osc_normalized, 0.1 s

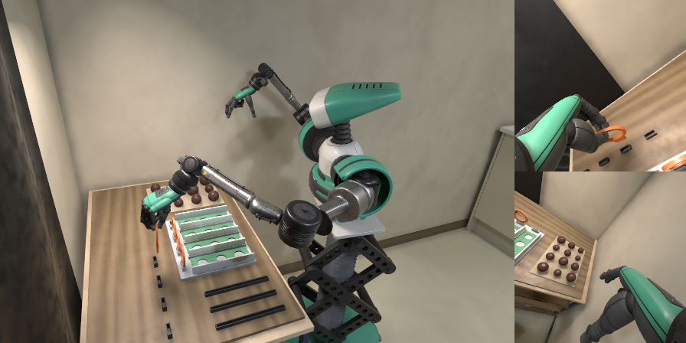R 365 -417 1192, 0 0 -100, 100 0 0, 96, tips 15 -12 123, 23 106 124, 6 106 125, -10 40 67, -21 39 60. L 670 224 1063, 11 3 -99, -96 -25 -11, 1, tips 14 -36 124, 24 -50 125, 7 -53 125, -10 -41 58, -21 -41 52. Base. Camera 501 1096 1681, -13 -88 -45, -99 12 4

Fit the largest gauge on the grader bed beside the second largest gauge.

[0.000, 0.000, 0.000, 0.000, 0.000, 0.000, -1.00, 0.000, 0.000, 0.000, 0.000, 0.000, 0.000, 0.000, 0.000, 0.000, 0.000, 0.000, 0.000, 0.000, 0.000, 0.000, -0.005, -0.147, 0.002, 0.000, 0.000, 0.000, 1.00, 0.000, 0.000, 0.000, 0.000, 0.000, 0.000, 0.000, 0.000, 0.000, 0.000, 0.000, 0.000, 0.000, 0.000, 0.000, 0.000, 0.000, 0.000]
